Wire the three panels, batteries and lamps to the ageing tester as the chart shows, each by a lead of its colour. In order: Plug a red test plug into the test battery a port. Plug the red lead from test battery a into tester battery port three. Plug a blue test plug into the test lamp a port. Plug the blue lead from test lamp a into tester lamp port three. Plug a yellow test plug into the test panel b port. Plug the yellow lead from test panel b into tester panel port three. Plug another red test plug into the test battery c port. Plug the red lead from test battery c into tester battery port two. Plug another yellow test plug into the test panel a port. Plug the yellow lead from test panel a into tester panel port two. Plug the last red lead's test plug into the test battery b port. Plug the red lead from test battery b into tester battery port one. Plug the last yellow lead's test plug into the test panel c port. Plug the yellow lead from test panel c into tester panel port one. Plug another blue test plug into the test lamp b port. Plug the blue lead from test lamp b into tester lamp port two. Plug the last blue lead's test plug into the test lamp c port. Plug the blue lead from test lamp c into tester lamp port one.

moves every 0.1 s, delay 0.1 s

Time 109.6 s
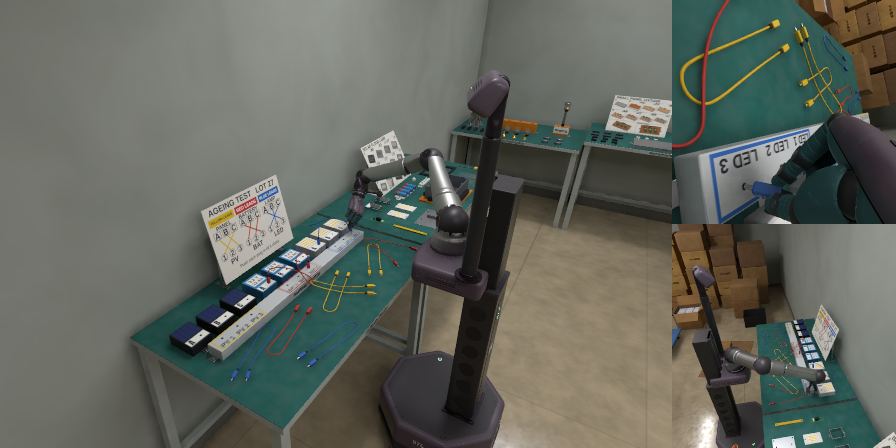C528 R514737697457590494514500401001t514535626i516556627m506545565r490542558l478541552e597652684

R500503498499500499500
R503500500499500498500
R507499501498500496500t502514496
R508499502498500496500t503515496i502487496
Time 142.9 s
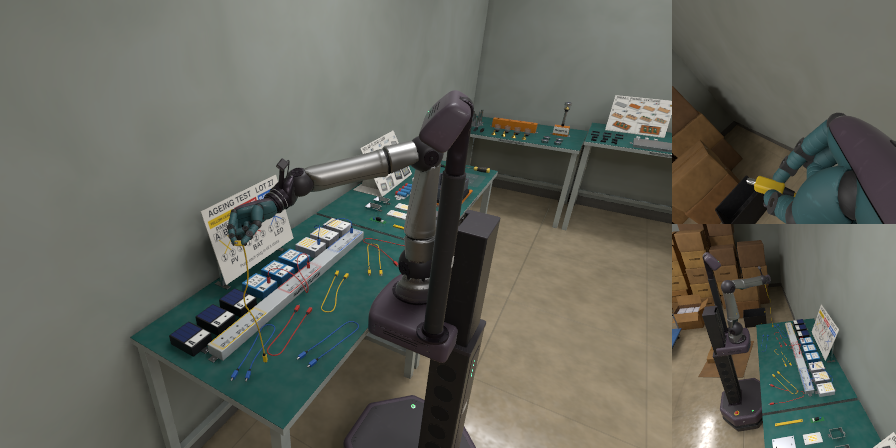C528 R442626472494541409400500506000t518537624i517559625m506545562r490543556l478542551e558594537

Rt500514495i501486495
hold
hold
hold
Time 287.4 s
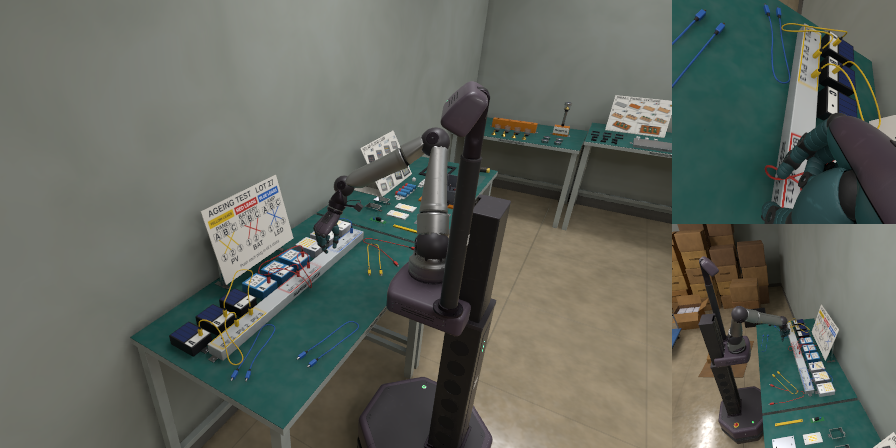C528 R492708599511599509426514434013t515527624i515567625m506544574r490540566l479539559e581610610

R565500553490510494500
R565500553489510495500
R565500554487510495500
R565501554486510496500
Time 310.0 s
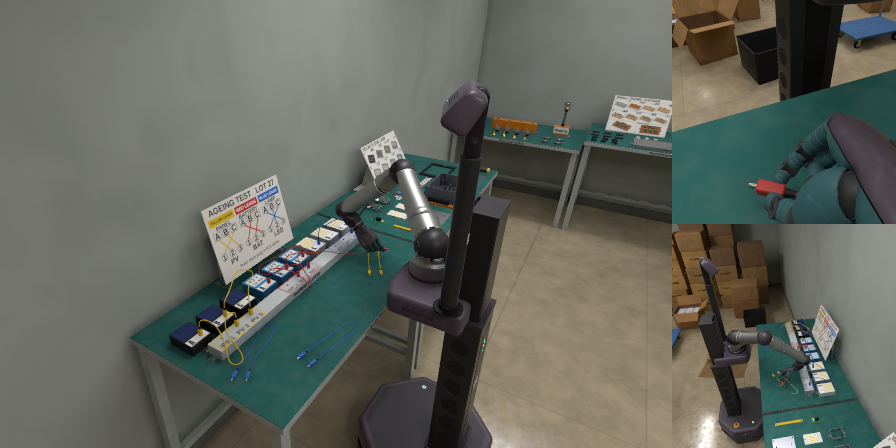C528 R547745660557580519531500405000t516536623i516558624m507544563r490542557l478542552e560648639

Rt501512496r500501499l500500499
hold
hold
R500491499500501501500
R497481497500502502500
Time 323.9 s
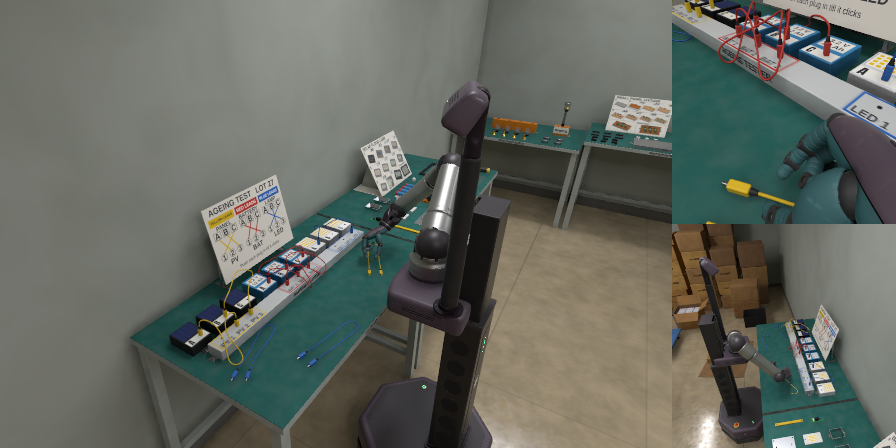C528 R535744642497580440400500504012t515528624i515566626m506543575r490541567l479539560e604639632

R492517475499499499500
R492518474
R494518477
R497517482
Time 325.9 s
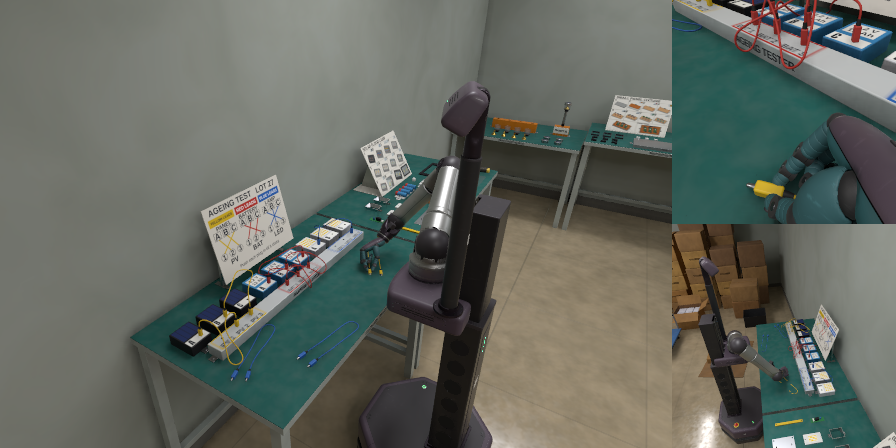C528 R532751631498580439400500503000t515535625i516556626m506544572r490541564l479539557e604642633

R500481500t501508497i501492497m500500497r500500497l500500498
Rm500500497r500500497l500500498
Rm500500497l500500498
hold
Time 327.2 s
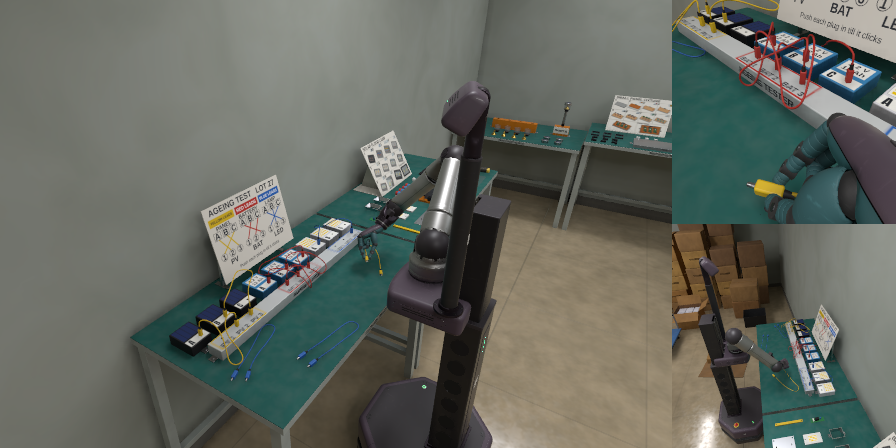C528 R527733629496582443400497504001t515535624i516557626m506544564r490541558l478541553e604628624

R434468467514501506500
R431482465515502507500t502510498i502490497m500501500r499501499l500500499
R430492465517503507500t502512497i502488496m500501499
R430496464519503506500t502513496i502487495
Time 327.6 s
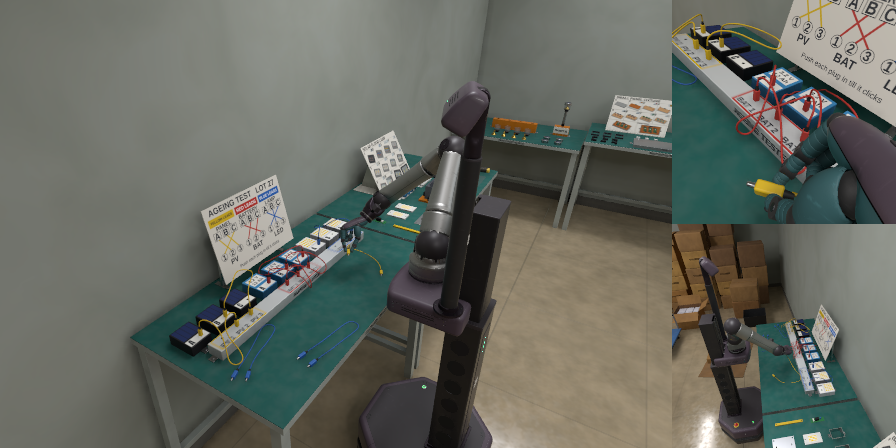C528 R510721620490588454401491504001t515535624i516557626m506544564r490541557l478541552e598619617

R429498464521504505500t501514495i502485494r500501499l500501499
R429498464523504503500t501516495i503484494m500500499
R428499464524504502500t501517494i503483494
R428498464525504501500e420490493
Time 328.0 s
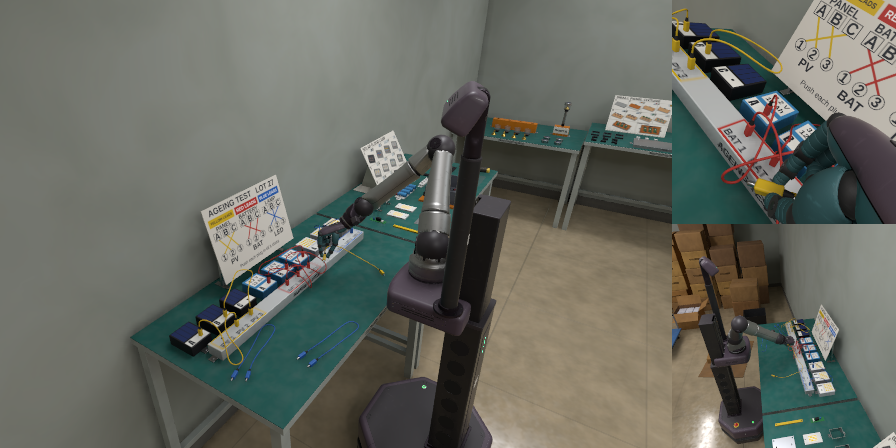C528 R484720607482596477402483504001t516535624i516557626m506545563r490543556l478542551e587619620

R426498463526505499500t502516494e413493486
R428498465525505497500e411495477
R432500466524504494500e412497468
R434500468522504493500e416501461
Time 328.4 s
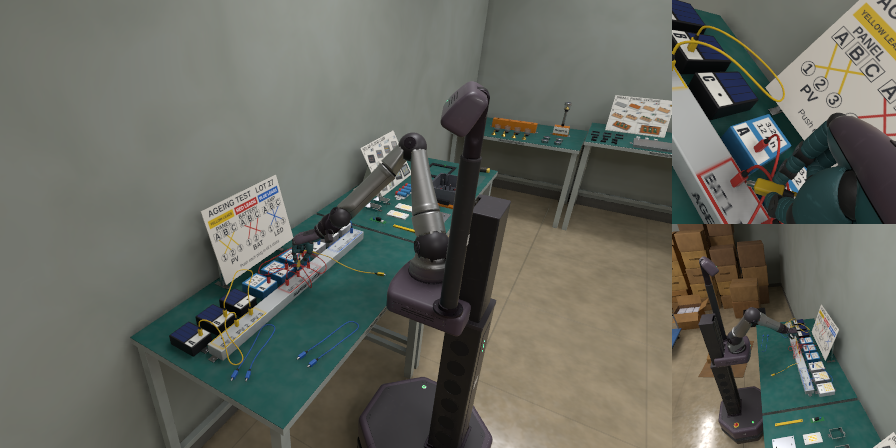C528 R460720595481598505402481504000t516536624i516557626m506545563r490543556l478542551e560616615

R432499467521503492500e418509459
R429499466520503491500e421519461
R428500466519502490500e424529464
R433503468517502489500
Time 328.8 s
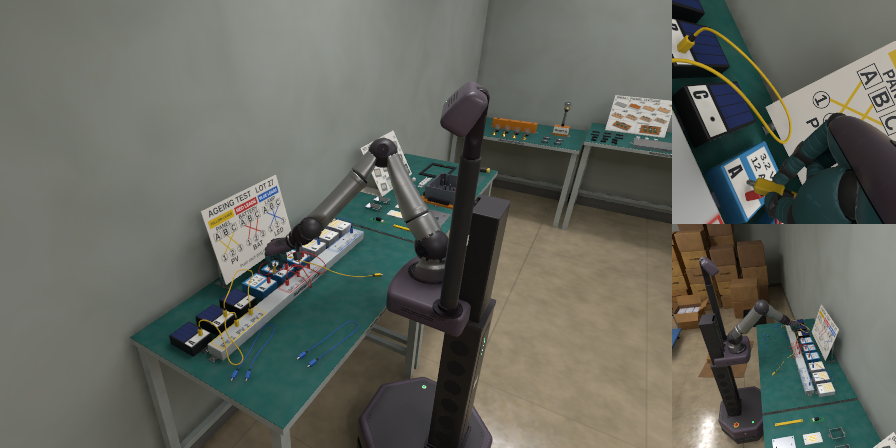C528 R438720585489595529401487504000t516536624i516557626m506545563r490543556l478542551e534618602

R444510473514501490500
R457518480512500491500
R473528488
R485534494505500497500
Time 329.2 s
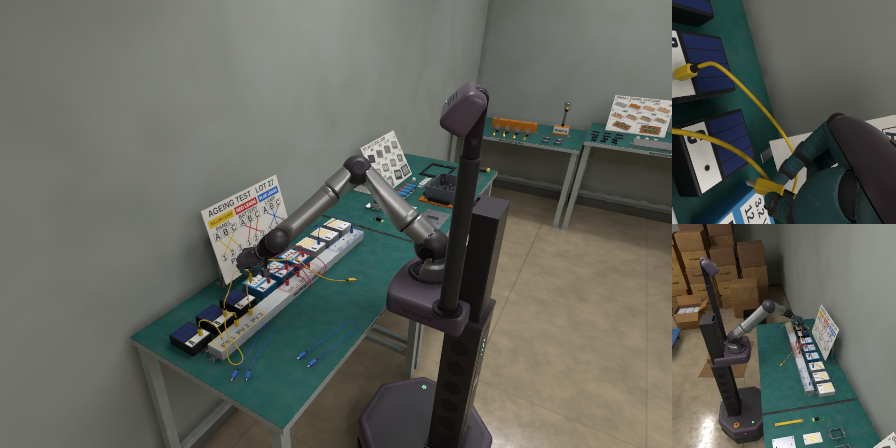C528 R421721576499590544400497504000t516536624i516557626m506545563r490543556l478542551e514629591

R495531498t500515495i503482493
R499523499t500510497i502487495
R501512500t499507498i501490497
R501505500i502490497m500500501
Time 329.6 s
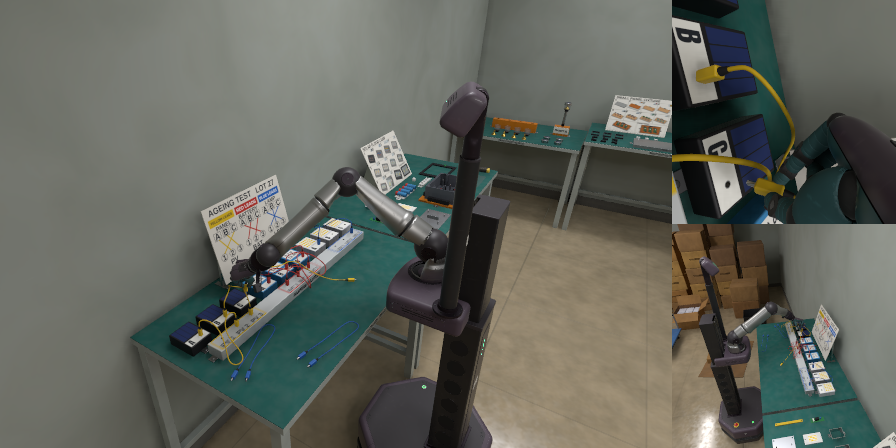C528 R416732573502587549400500504000t516536624i516557626m506545563r490543556l478542551e507637587

Rr500500501l501499501
hold
hold
hold
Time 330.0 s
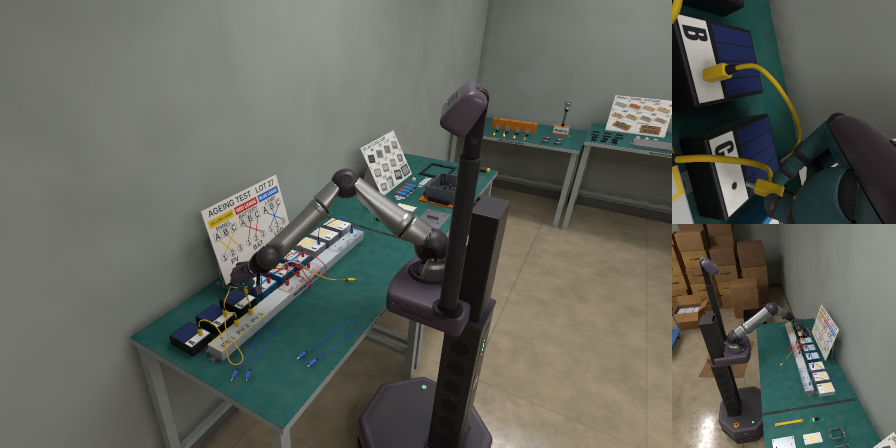C528 R416734573502587549400500504001t516535624i516557626m506545564r490543557l478541552e506638587

hold
hold
R502499501
hold
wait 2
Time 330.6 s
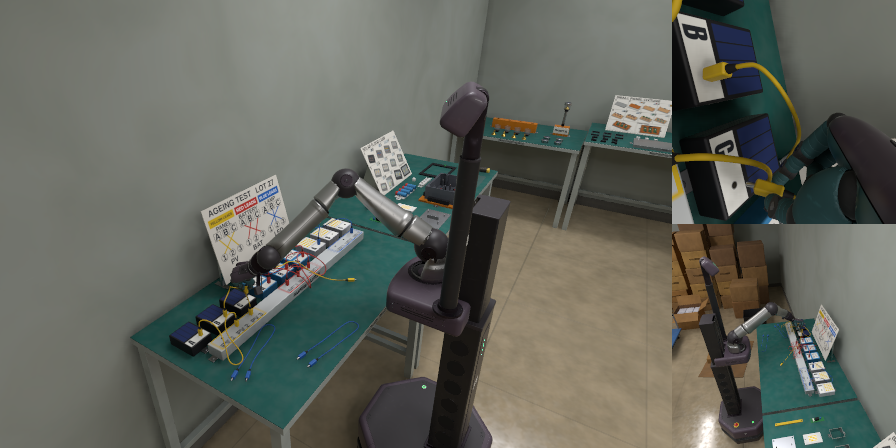C528 R416734573502587549400500504001t515535624i516557626m506545564r490543557l479541552e506638587

hold
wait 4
R502504498504500500500
R503509497507500500500
R502511498507500500500
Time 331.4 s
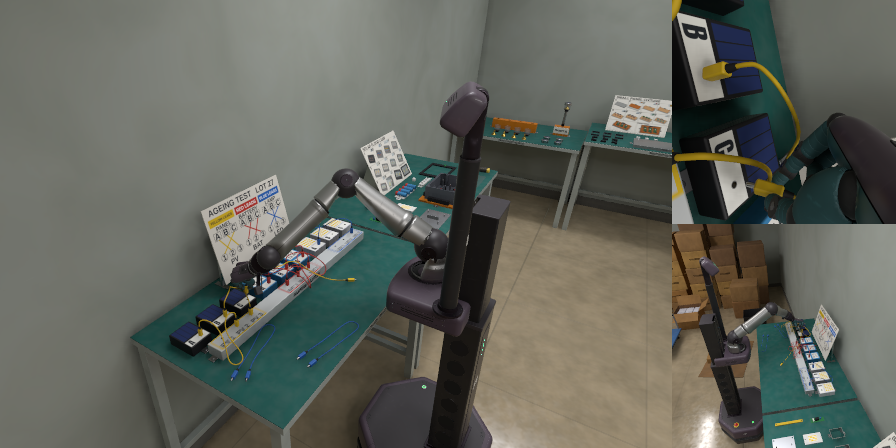C528 R416734574502587550400500504001t515535624i516557626m506545564r490543557l479541552e506638587

R501510501505500500500
R500507504t500507498m500499501r500500501l500500501
R500506505500500500500
R501503501497500501500i501491497m500500501
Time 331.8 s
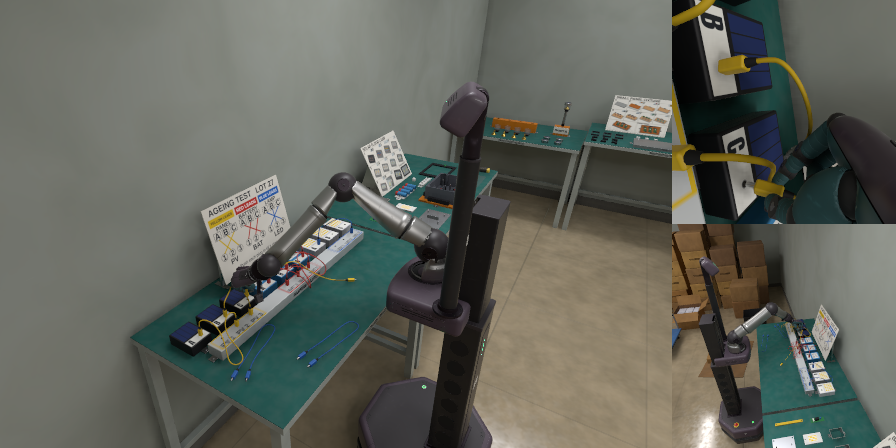C528 R416737573502583555400500504001t515535624i516557626m506545564r490543557l479541552e504640584

R502500498494500502500m500500501
R503498494492500504500
R503498493492500504500
R503498493492499504500
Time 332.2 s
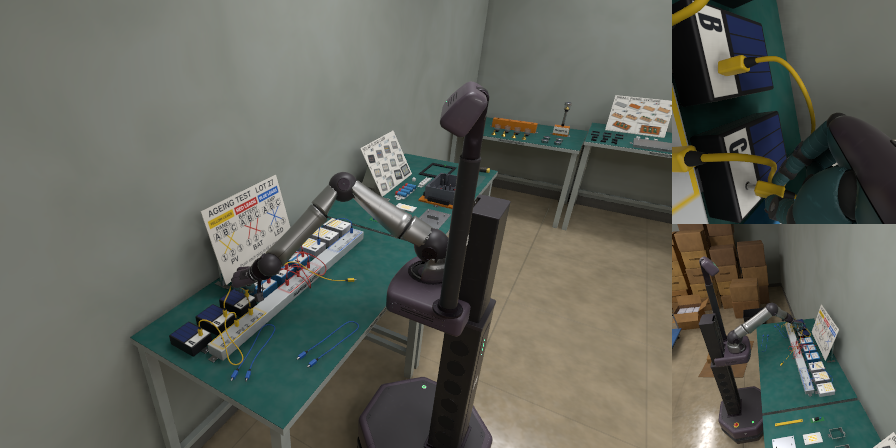C528 R416738573500586551400498504001t515534624i516557626m506544565r490543558l478541553e504640586

R504499493492499504500t501508498i501490497
Rt502510497i502489496m500500499
R503499497496500502500t501508498i501491497
Rt502509498i502490497
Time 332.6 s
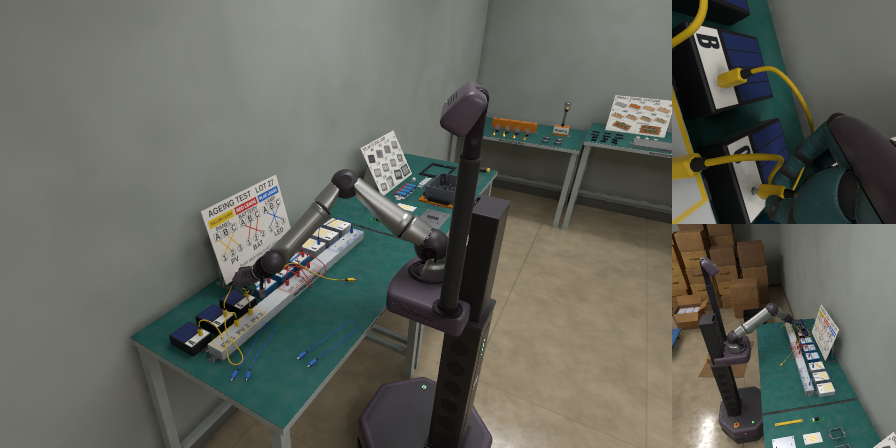C528 R416738571497590544400495504001t514534624i516557626m506544565r490543558l478541553e506638588

R501499499499500500500t502511497i502489496r500500499l500500499
R501499500t501508498i501491497
Ri501491497
Rm500500501l501500501
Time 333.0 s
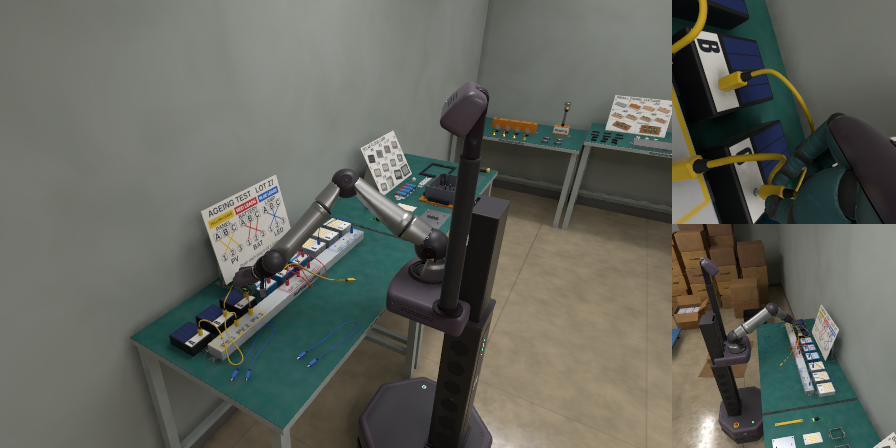C528 R417738570496590542400494504001t515534625i516556626m506544565r490543557l478541552e506638588

Rr500500501
hold
Rt501512497i502487496
R500500501t502517495i503483494m500500499r500500499l500500499
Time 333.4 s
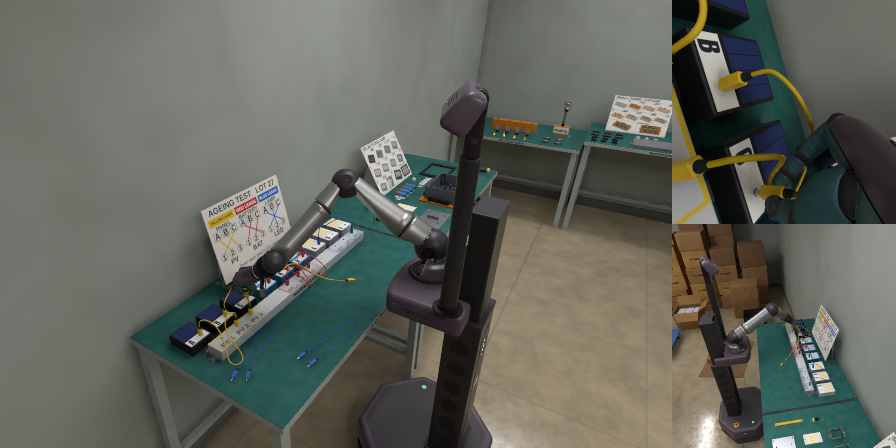C528 R417738570496590542400494504001t514534625i516557626m506544565r490542558l479541553e506638588

R499500501t502517494m500501498
Rt502517494i503482493r500500498
R501501501t503520493i504479492l500500499
R503503501t504523491i505476489m500500499
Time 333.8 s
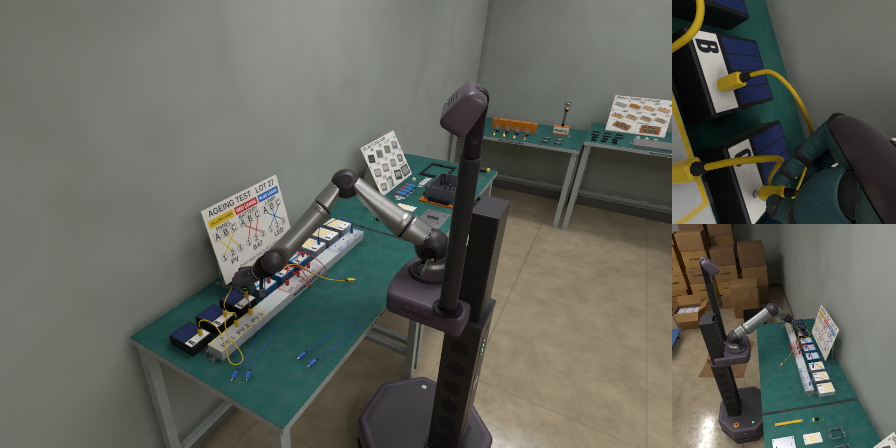C528 R416738571496590542400494504001t513535625i516556626m506545564r490542557l478541552e506639588

R504506501t504526489i505473487r499501499
R504509501t505529487i506470485
R504510500t506532486i507467483
R505512500t506533485i507466482
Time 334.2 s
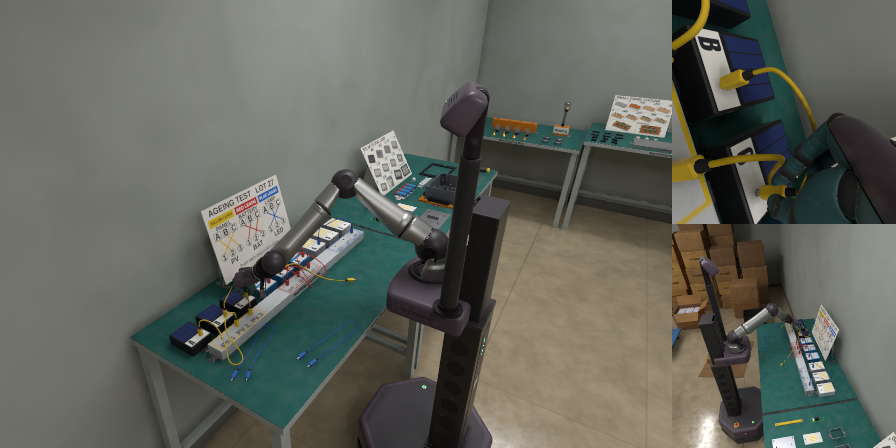C528 R416739571496590543400494503000t513536624i516556626m506545563r490543556l478541551e506639588

R505512501
R505513501i507465481
R505511502
hold
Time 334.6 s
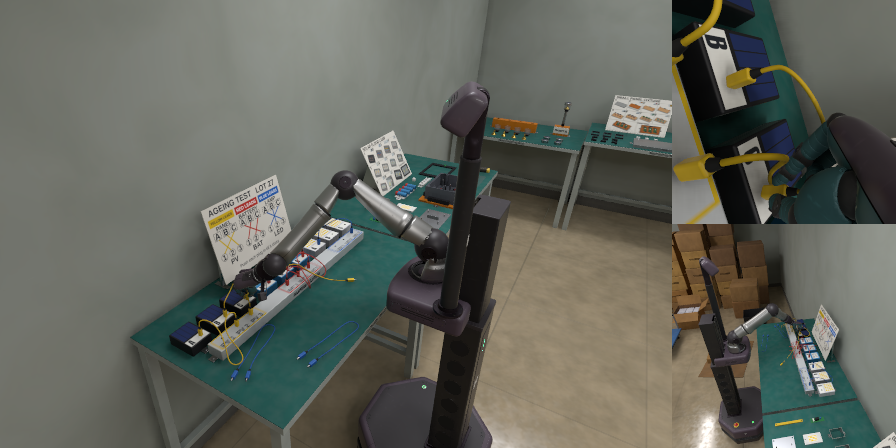C528 R417741570495590543400493503000t512537624i516556626m506545563r489543556l478541551e505640588

hold
hold
hold
R502502501
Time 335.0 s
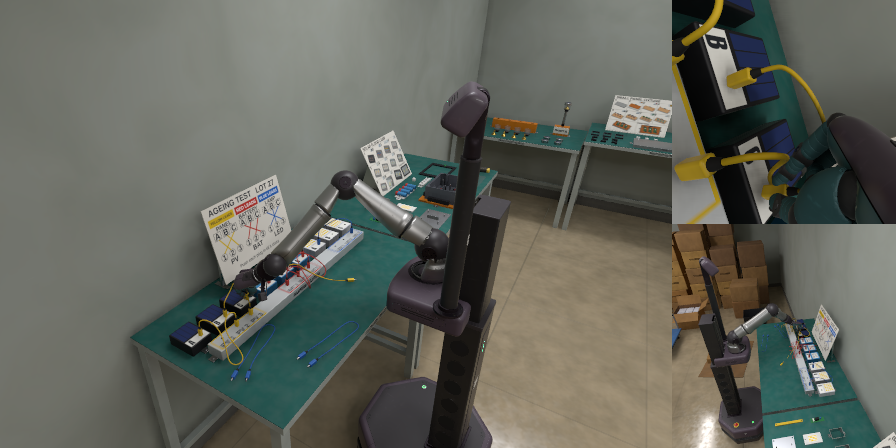C528 R417741570495590543400493503000t512537624i516557626m506545563r489543556l478541551e505640588

R501496500
R500495500
R501495500
R501495500t506530487i506468484l500501499e500495494
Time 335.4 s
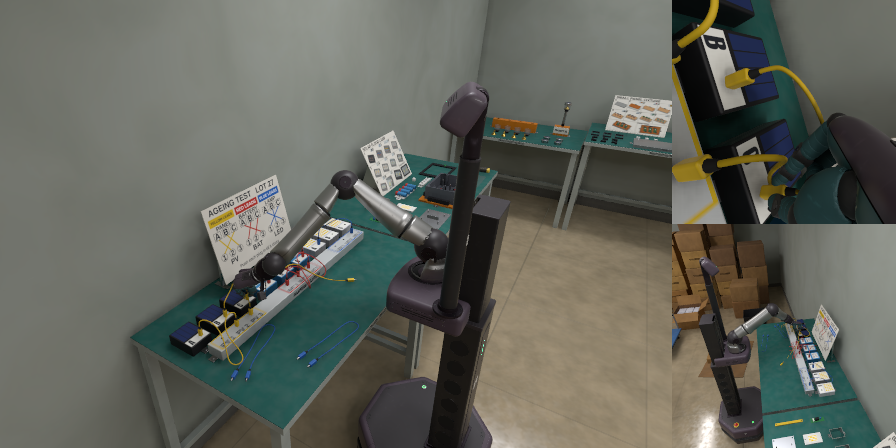C528 R416741570496590542400494504000t512536624i516556626m506545563r489543556l478541551e506640588

Rt504522491i504475489m500500499e500490485
Rt504523491e499486476
Rt505526489i505472487e499485472
Ri505471486m500500501l500499501e499486473
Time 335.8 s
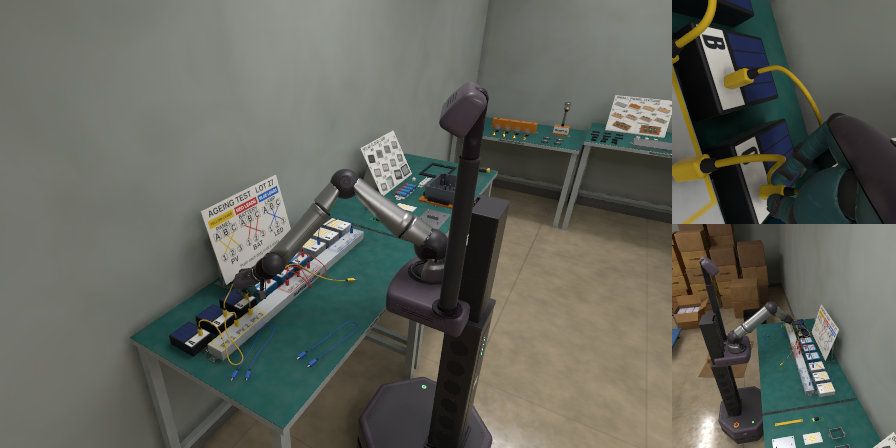C528 R416740571496590542400494503000t513536624i517556627m506545562r489543556l478542550e506637584

R501497500t503517494i502482492m500500502r500498502l501498502
R501497500t502501499i500500498m500499507r500499504l501498506
Rt501493500i499509499m500499510r501498509l502497506
Rt501492500i499510499l501499506
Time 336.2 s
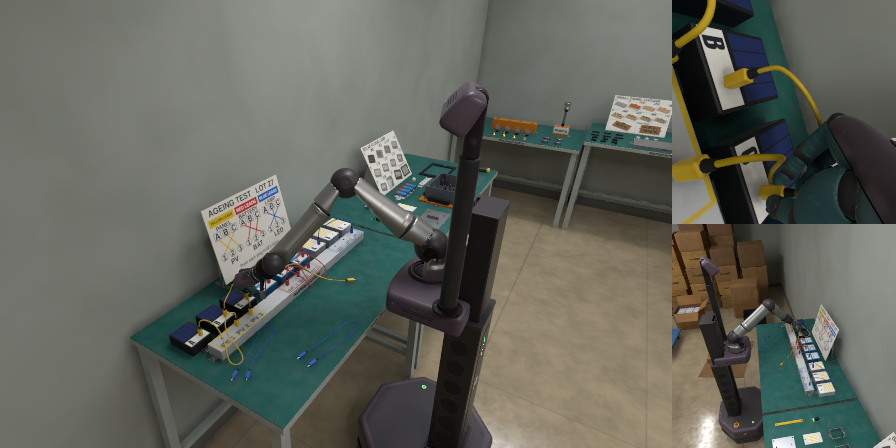C528 R416740571496591542400494503001t514535625i516557626m507545565r490542558l478540553e506634578

Rt501493500i499510500m500500505r500499505
R502500499t501497500i500504500l500500502
R501496495r500500501
R501491490i500499500l500500501
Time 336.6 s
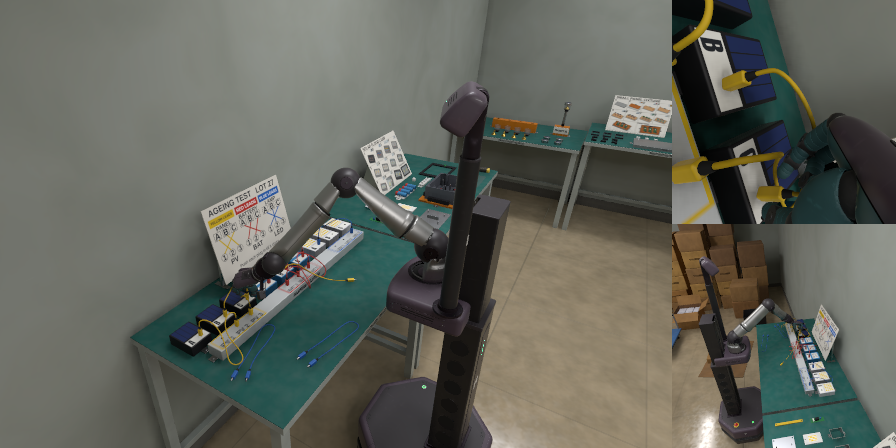C528 R416740570496591542400494504013t515527624i515567625m507544574r490540565l479539559e506633578

R500482483
R500473479
R500460480
R502452486499499500500
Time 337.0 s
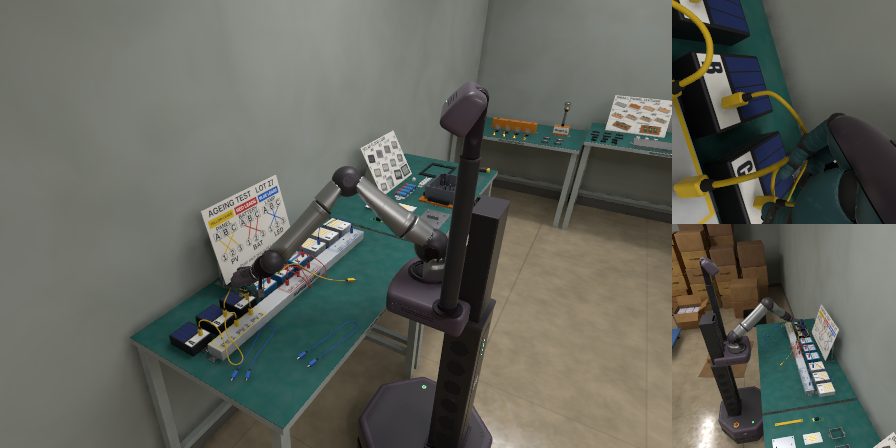C528 R416734565496590542400494503013t515527624i515566625m507544574r490541566l479539560e507631576

R508452495497494502500i500499500
R517460508494487504500
R531474521489477507500
R544486531484469508500
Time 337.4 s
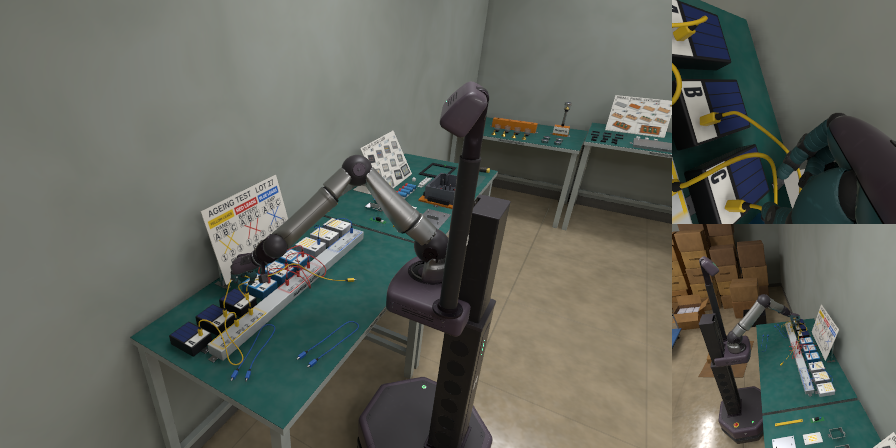C528 R419719564491592538400492495013t515527624i515566625m507544574r490541566l479539560e515622578

R557496537479464505500
R565500540476462502500
R566501540475462498500e551500553
R564501540475462494500e536508545
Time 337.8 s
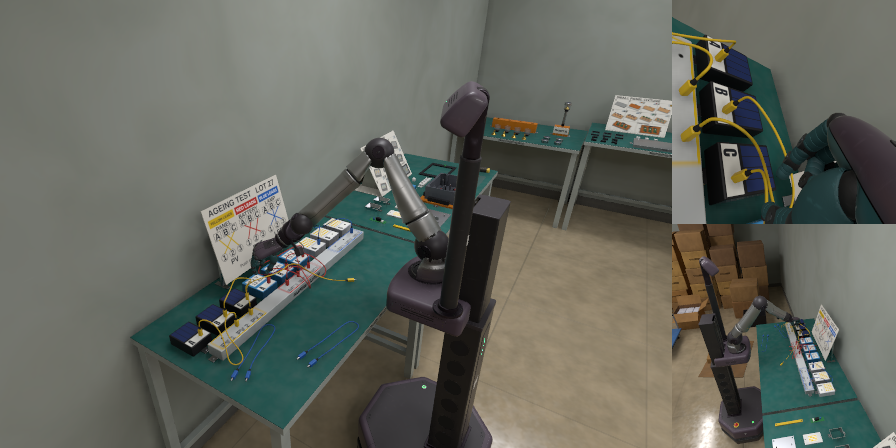C528 R431717574477596515408483465012t515527624i515566625m507544574r490541566l479539560e533614594

R564502540476461489500e518515535
R565503542477460483500
R566503542480458478500
R568503542484457474500
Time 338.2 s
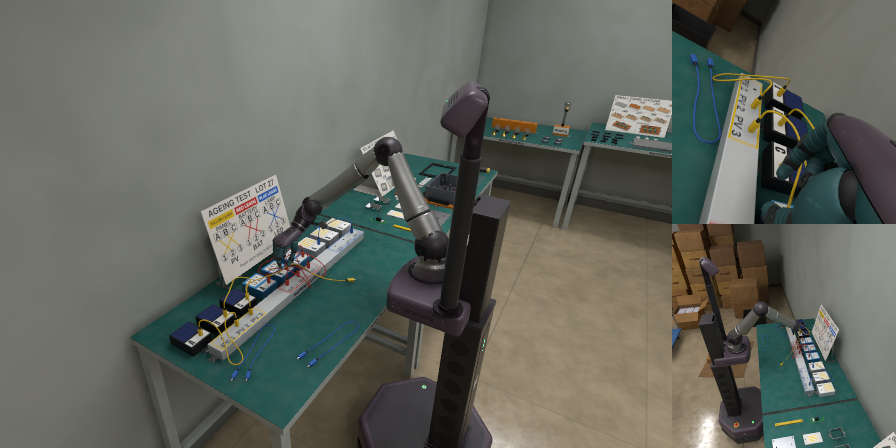C528 R453717588491597477432477431012t515527624i515566625m507544574r490541566l479539560e542617608

R569503541490456472500
R569503539496457472500
R568507535501457474500
R567516532505458476500
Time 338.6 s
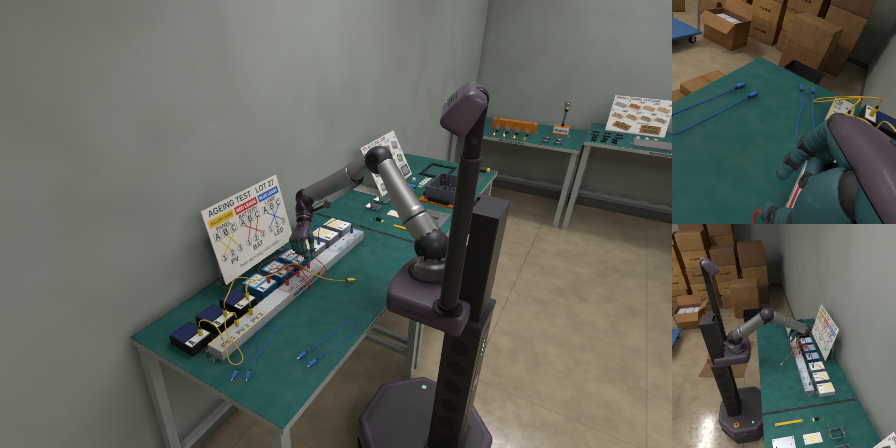C528 R476718601531591474466485407012t515527624i515566625m507544574r490541566l479539560e535627614

R561528527507459479500
R552541522509462483500
R538550515508470488500
R523553508506479492500
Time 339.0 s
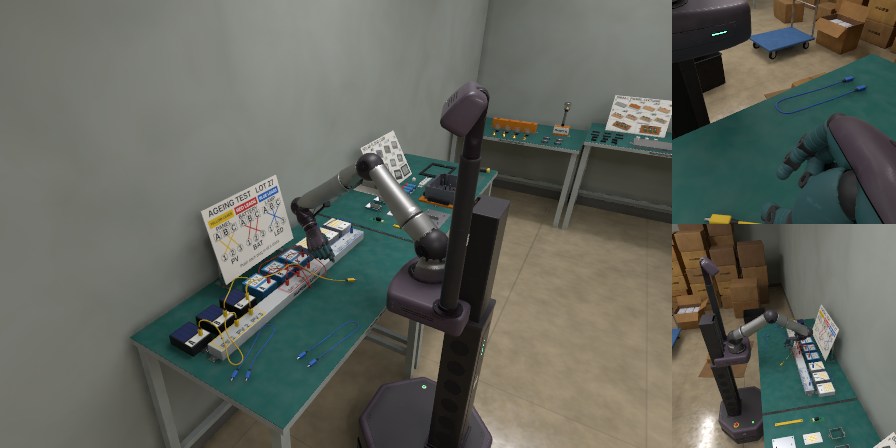C528 R495727612556583501508496400012t515527624i515566625m507544574r490541566l479539560e528633614

R512547504
R505536501
R503522501501498500500
R502511500
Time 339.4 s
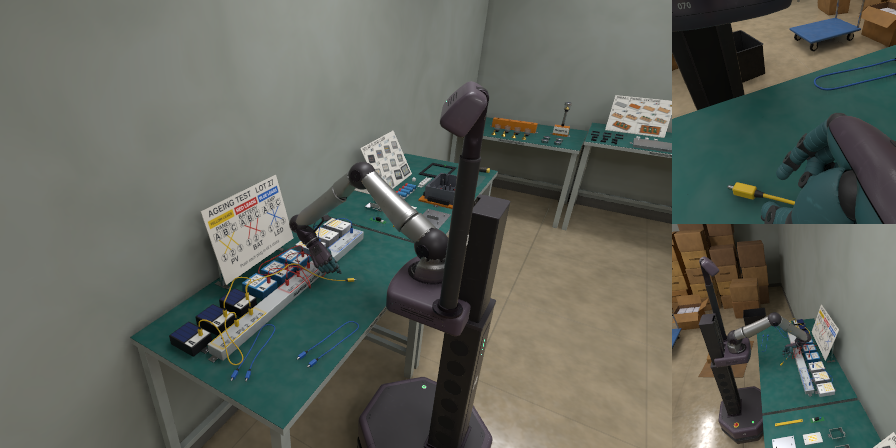C528 R499741614559580512521500402012t515527624i515566625m507544574r490541566l479539560e521642615

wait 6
R501500499
hold
hold
R508505498
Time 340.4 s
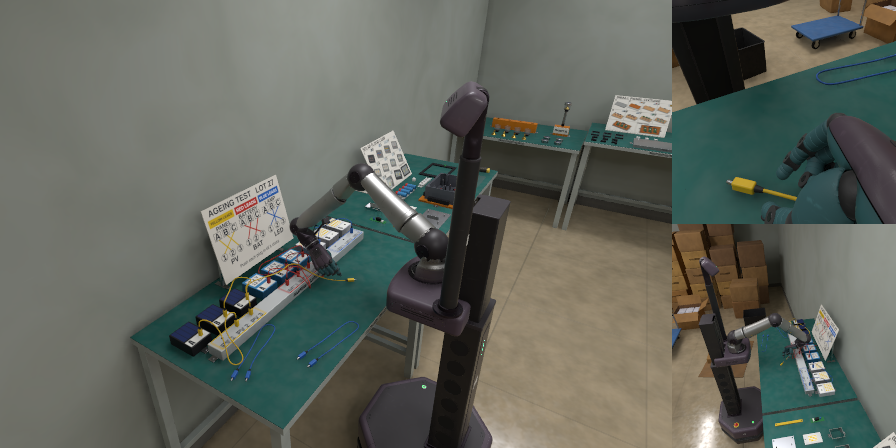C528 R500744614559580513522500402012t515527624i515566625m507544574r490541566l479539560e520643615

R516510497
R523513496500499500500
R524514496
R520515497
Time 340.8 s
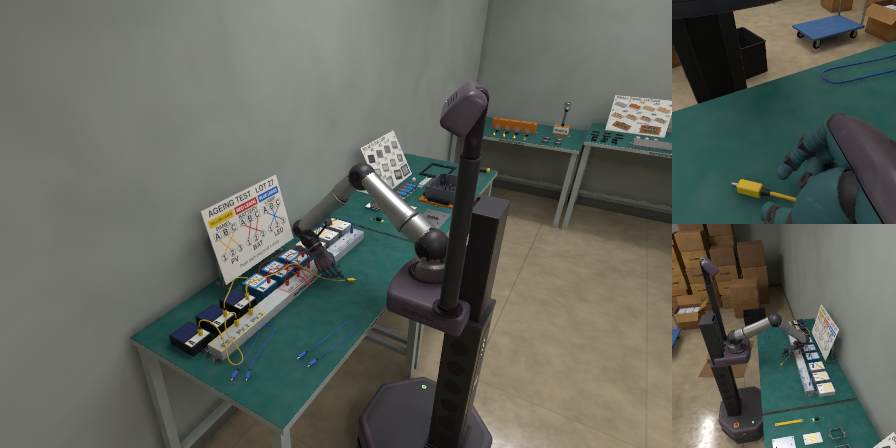C528 R503747614559580513522500402012t515527624i515566625m507544574r490541566l479539560e521643616

R516515499e499505503
R510513500
R506509501t500505500i500496500
R503505500
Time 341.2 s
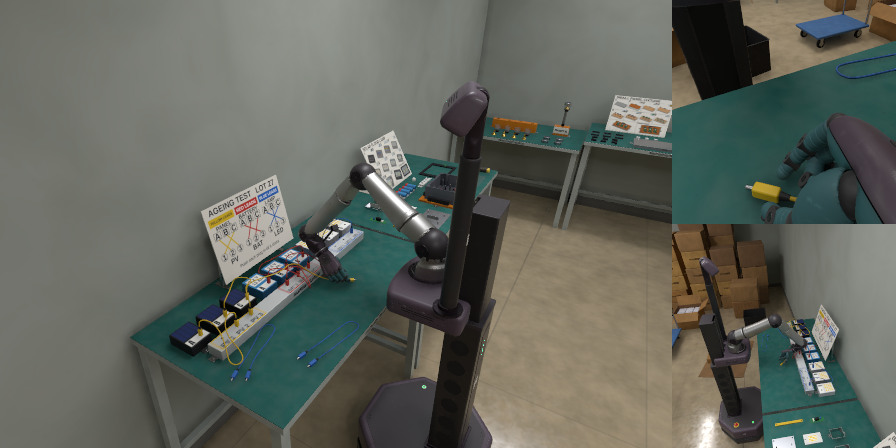C528 R509751613559580513522500403012t515527624i515566625m507544574r490541566l479539560e522644617

R502503500t499505500i500496500
Rt500505500i501495500
Rt500504500
Rt500505500i500495500
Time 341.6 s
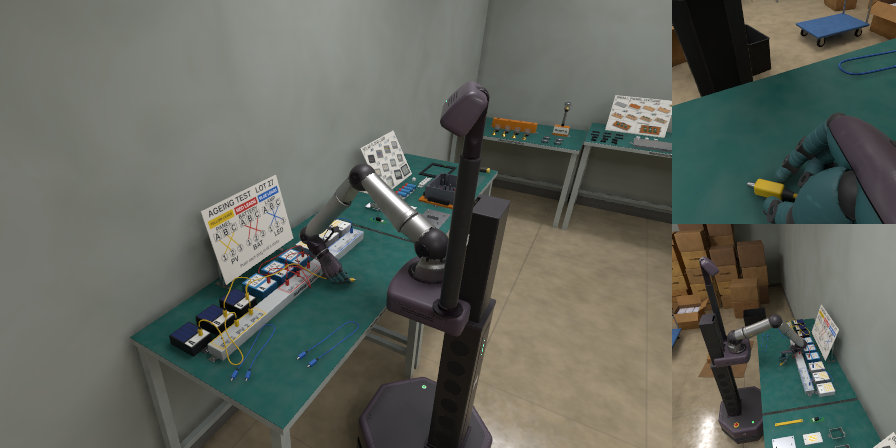C528 R510753614559580514522500403004t515533624i516561625m507544574r490541566l479539560e522645617

Rt500502499i500498499
Rt501508497i501492497m500500499r500500499l500500499
R501499500t501514495i502487495m500500497r500500497l501500497
R501496500t502516495i503486495
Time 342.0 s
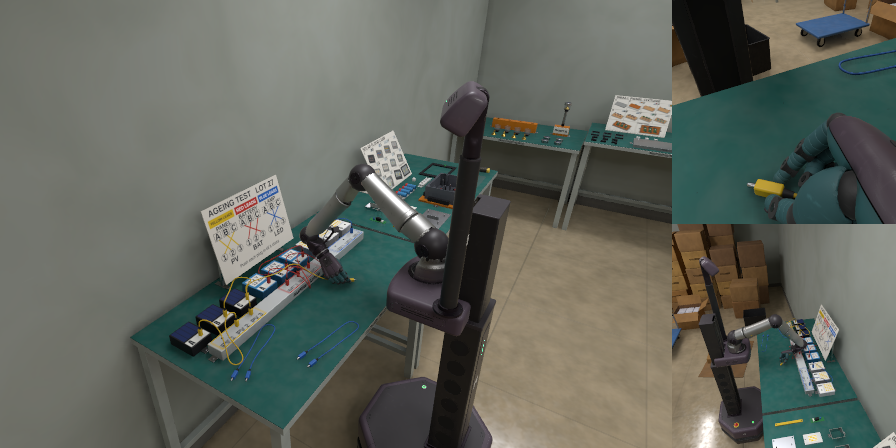C528 R510753614558580514522500403001t515535624i516558625m507544574r490541566l479539560e522645617

R501491500t502515495m500500497r500500497l501501497
R501486500i502486495m500500497r500500497l501500497
R501481500m500500497
R501478500m500500497r500500497l500500498
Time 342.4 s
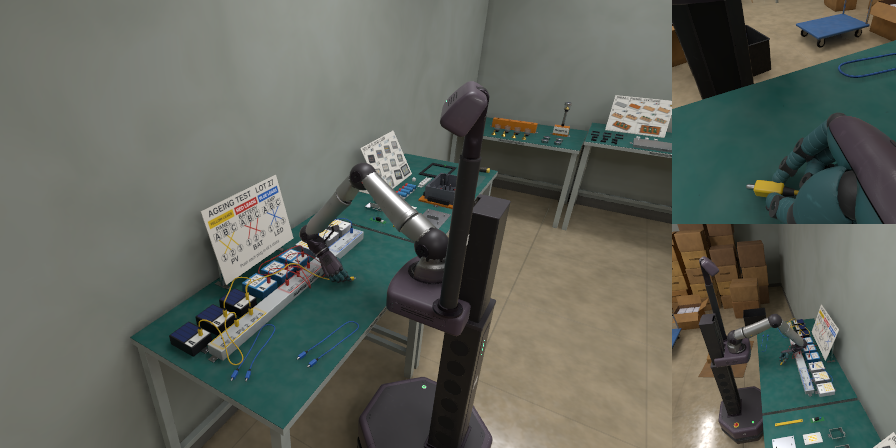C528 R510752614558580514522500403000t515536624i517558625m507544570r490541562l479540556e522643617

R501476500
R501482500t502515495m500500497r500500497l500500498
hold
R501496499m500500497r499501498l500501498
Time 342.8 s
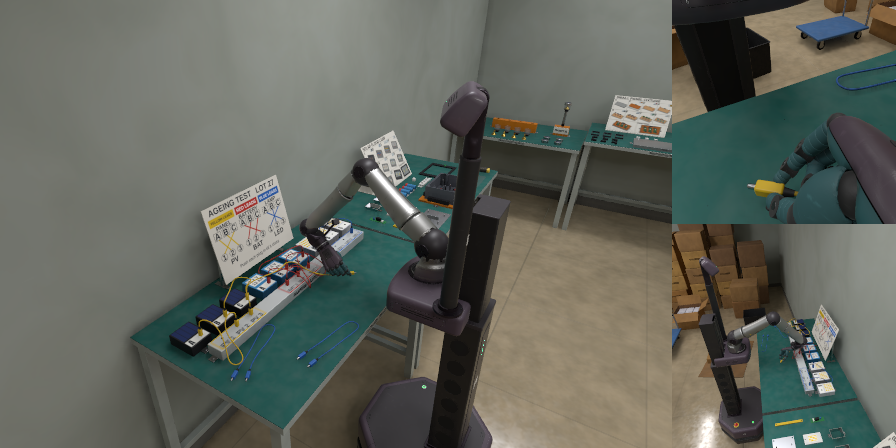C528 R510744614558580514523500403000t514536624i516558625m507544567r491540559l479540553e525638615

hold
Rm500501498
Rr500501499l500501499
hold
hold
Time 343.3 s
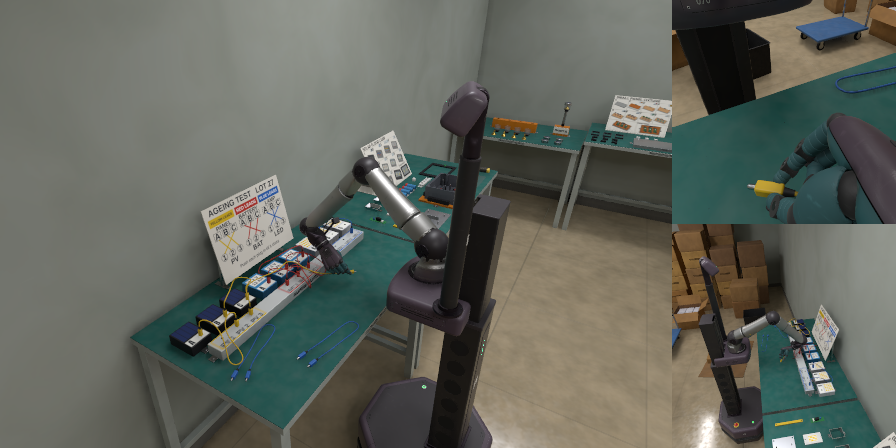C528 R510743614558580514522500403000t514536624i516558625m507545563r490542556l478541551e525638615

R499491499500501500500r500501499l500501500
R497481497500502501500
R489464491499506505500
R480451484499511509500
R467447474499515512500
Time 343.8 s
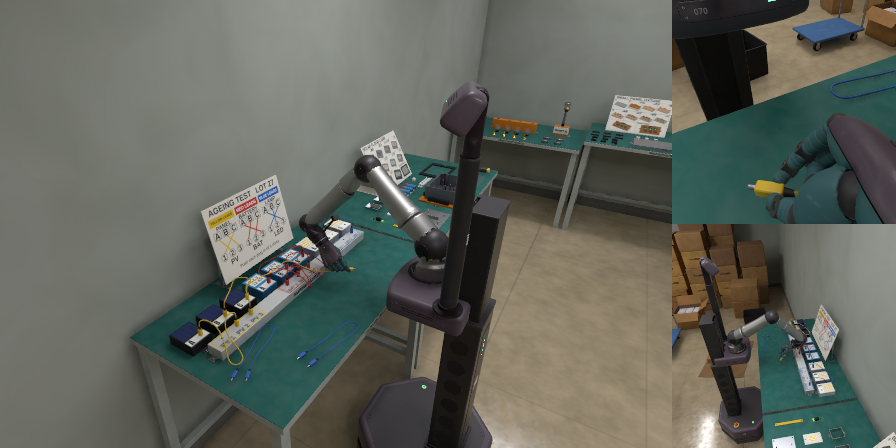C528 R508738613558581512520500402000t514536624i516558625m507545563r490543556l478542551e527634614

R457451466499518514500
R449465459500518514500
R445479455500519515500
R443490453501519515500
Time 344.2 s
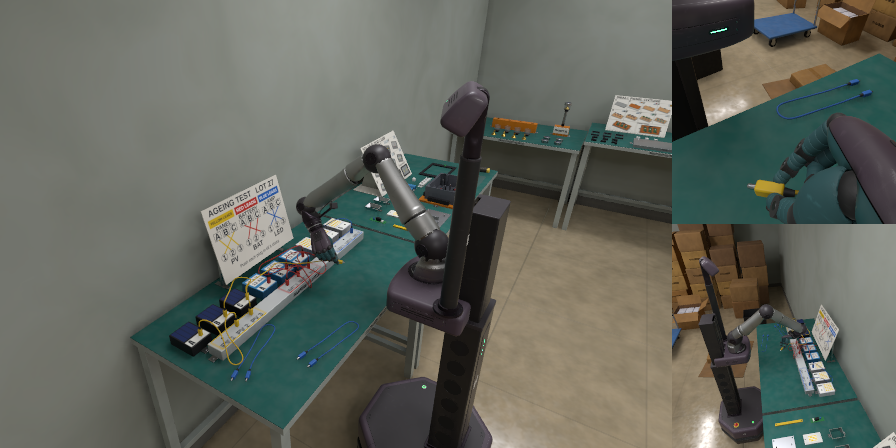C528 R496723602546589501502500400000t514536624i516558625m507545563r490543556l478542551e533624609

R442496453502520515500
R442498453503520516500e494491483
R442499452504520516500
R442499452505520515500
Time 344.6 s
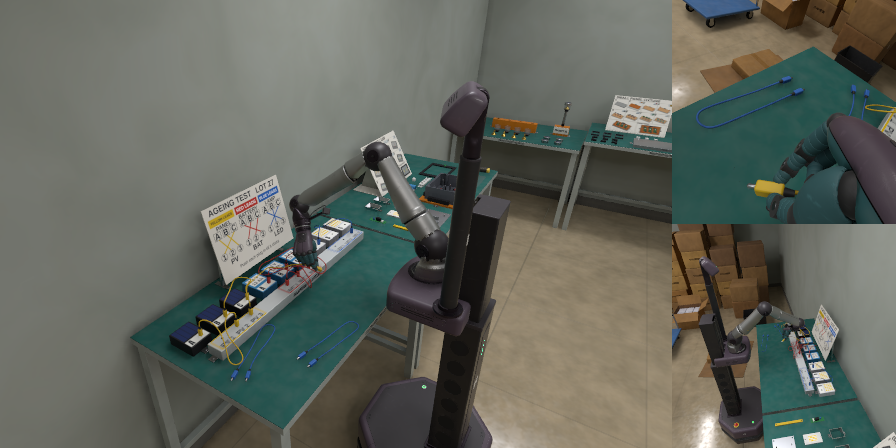C528 R479720587533594495483500401000t514536624i516558625m507545563r490543556l478542551e533620604

R442499452506520515500
R442499452507520515500
R442500451507520515500
R442499451508520514500
